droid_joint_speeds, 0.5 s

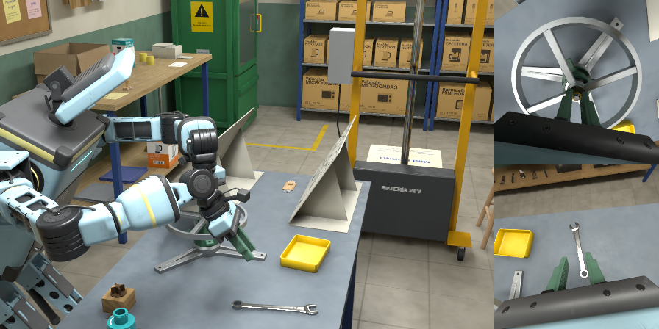R joints 120 47 -81 85 -111 72 39, 695 -316 161, 58 0 -82, 0 -100 0, 32. L joints 122 1 -81 69 -90 100 -160, 542 -41 133, 0 0 -100, 74 67 0, 16. Torso joints 383. Base. Camera 816 -1514 847, -10 93 -36, 99 10 0

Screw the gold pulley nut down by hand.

[0.00, 0.00, 0.00, 0.00, 0.00, 0.00, 0.00, 0.71, 0.00, 0.00, -0.01, 0.01, -0.01, -0.01, 0.00, 0.72, 0.000, 0.000, 0.000, 0.000]
